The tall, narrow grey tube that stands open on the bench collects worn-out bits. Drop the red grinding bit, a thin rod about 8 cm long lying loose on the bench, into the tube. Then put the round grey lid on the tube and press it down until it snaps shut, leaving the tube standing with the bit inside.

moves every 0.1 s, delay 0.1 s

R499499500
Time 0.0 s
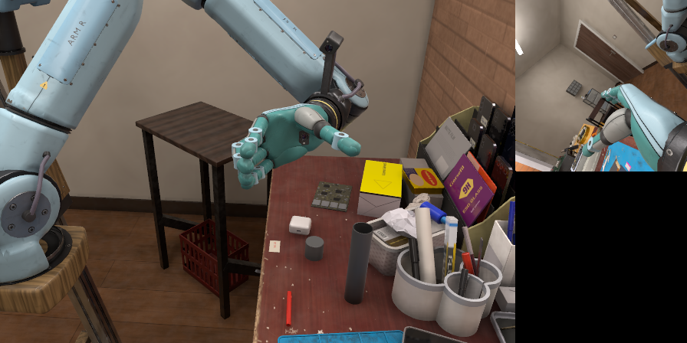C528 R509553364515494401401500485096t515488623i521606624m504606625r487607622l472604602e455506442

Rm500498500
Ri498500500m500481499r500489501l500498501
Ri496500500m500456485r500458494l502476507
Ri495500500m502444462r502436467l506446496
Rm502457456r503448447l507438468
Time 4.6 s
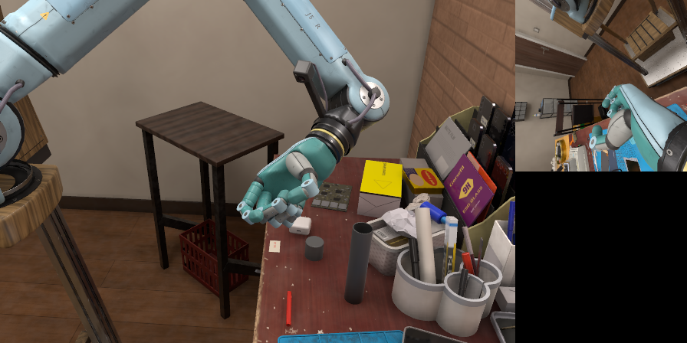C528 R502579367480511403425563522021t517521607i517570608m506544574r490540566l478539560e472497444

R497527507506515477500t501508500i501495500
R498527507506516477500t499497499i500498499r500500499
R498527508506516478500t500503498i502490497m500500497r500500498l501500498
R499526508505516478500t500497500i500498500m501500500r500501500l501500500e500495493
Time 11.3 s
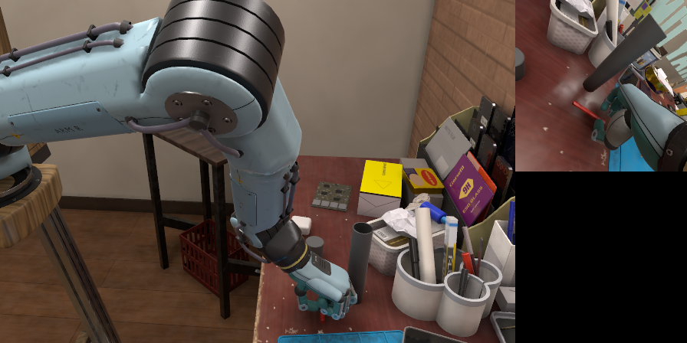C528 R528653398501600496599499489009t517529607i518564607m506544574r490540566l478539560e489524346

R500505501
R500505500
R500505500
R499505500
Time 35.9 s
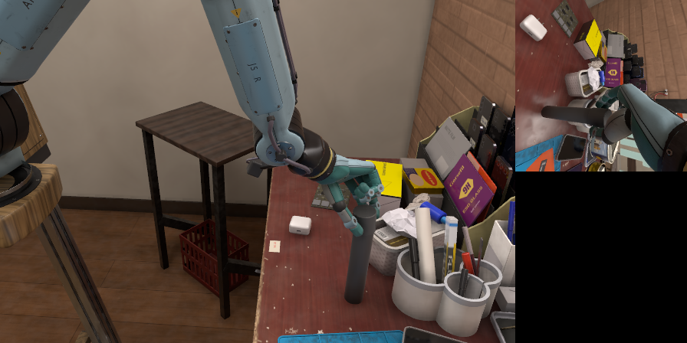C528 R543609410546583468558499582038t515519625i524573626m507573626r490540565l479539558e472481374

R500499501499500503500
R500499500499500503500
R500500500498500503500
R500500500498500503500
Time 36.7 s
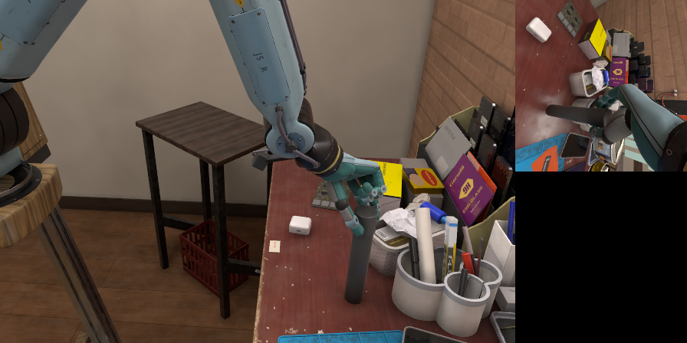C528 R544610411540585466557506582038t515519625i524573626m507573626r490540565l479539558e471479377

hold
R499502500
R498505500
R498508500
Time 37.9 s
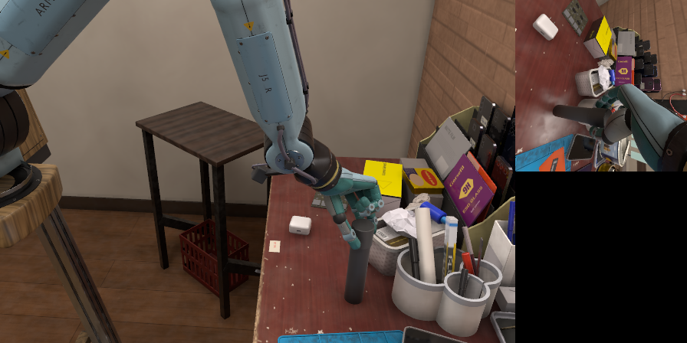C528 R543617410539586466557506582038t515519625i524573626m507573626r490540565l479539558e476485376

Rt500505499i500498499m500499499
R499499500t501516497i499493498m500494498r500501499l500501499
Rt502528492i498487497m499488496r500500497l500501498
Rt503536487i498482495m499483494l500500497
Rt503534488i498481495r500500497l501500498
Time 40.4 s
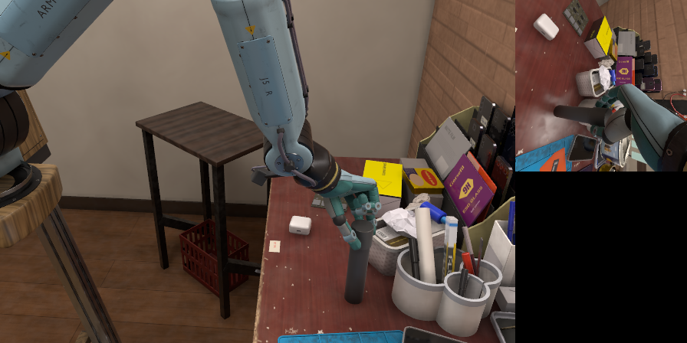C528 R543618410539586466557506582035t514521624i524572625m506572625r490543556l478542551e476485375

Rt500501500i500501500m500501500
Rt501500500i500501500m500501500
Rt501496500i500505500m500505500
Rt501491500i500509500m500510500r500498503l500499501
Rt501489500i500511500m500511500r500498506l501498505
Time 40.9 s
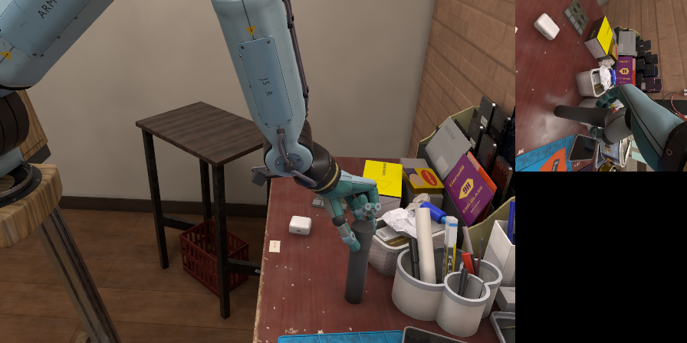C528 R543618410539586466557506582046t514516624i524578626m506578625r490542557l478542551e476485376

Rt501492500i500507500r500499504l500498504
Rt501497500i500502500m500503500r500500503l501498504
Rr500500502l500499505
hold
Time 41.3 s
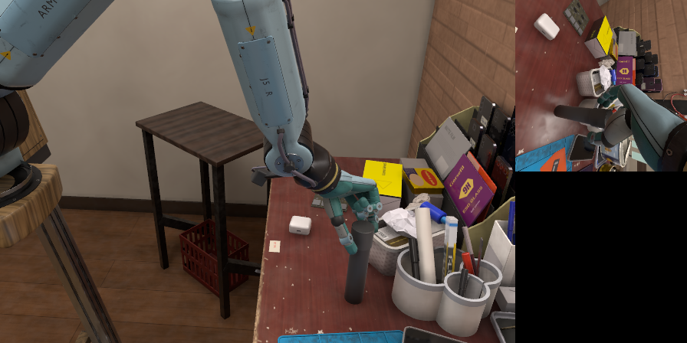C528 R543618410539586466557506582060t515509624i524584626m506585625r490541562l479539556e476485376

R499498500r500500502
R499495500r500500502
R499490500r500500502
R498483502r500500502
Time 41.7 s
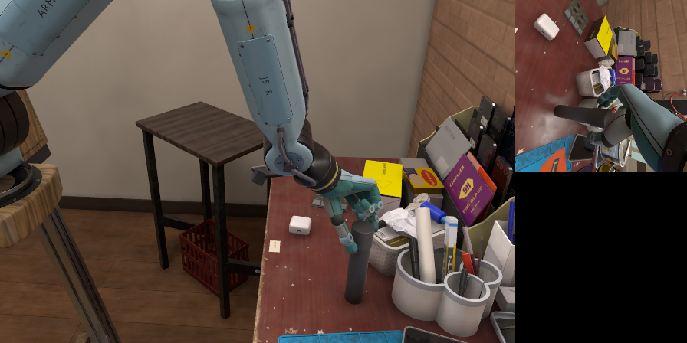C528 R543617410539586466557506582060t515509624i524584626m506585625r490541564l478539559e476484376

R496476504
R490471509
R482466514
R475465520
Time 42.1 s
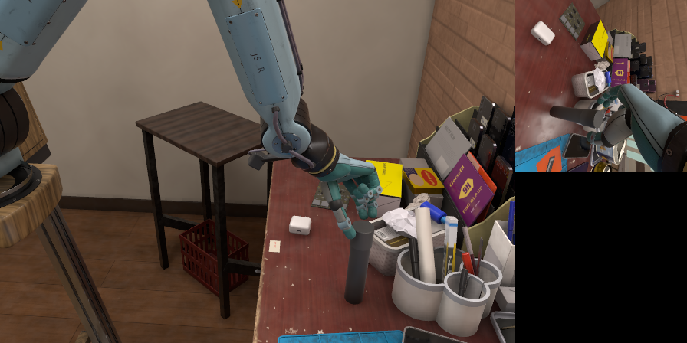C528 R541609412539586466557506582060t515509624i524584626m506585625r490541565l478539559e471480378

R470465524
R472469523
R478476518
R486485511
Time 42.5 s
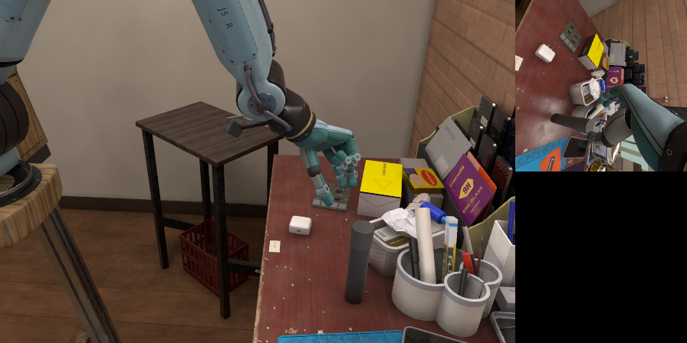C528 R532597420539586466557506582060t515509624i524584626m506585625r490541565l478539559e457467387

hold
R497497502
hold
hold
hold
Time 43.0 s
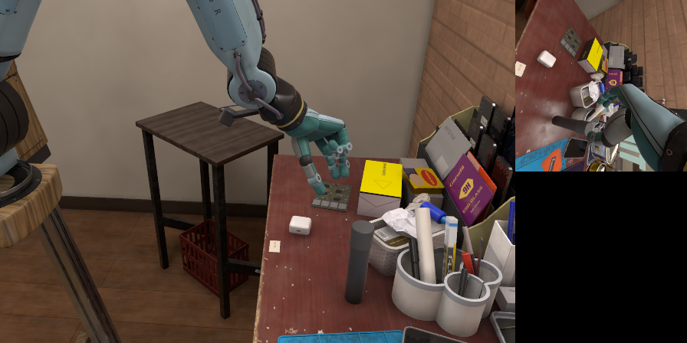C528 R530595422539586466557506582060t515509624i524584626m506585625r490541565l478539559e455466388

hold
hold
hold
hold
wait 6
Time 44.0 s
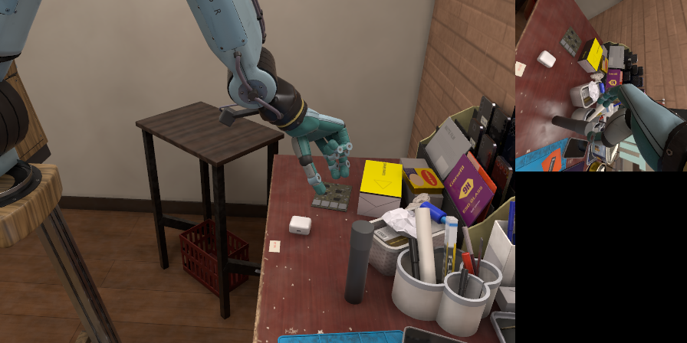C528 R530595422539586466557506582060t515509624i524584626m506585625r490541565l478539559e455466388

hold
hold
hold
hold
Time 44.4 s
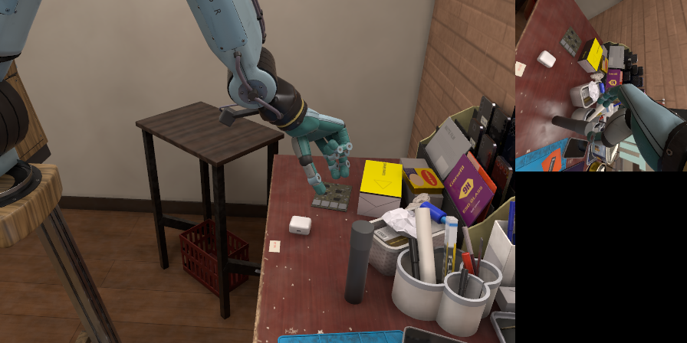C528 R530595422539586466557506582060t515509624i524584626m506585625r490541565l478539559e455466388

done
